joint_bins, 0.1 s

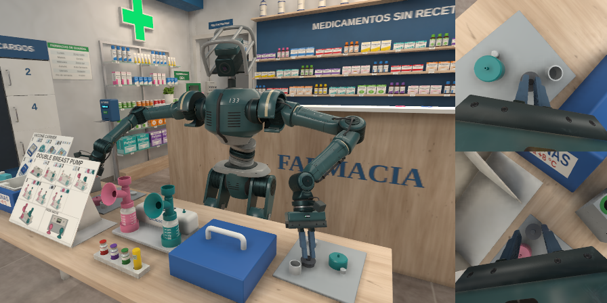R joints 57 81 -80 93 -123 52 64, 462 -548 80, 37 -28 -89, -61 -79 -1, 42. L joints 45 78 -74 103 -134 54 74, 438 472 43, 38 24 -89, 54 -84 0, 12. Torso joints 441. Base. Camera 1165 629 522, -84 -49 -23, -50 87 -2

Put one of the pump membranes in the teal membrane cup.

128 128 128 128 128 128 128 98 131 133 131 136 132 133 124 0 128 128 128 128
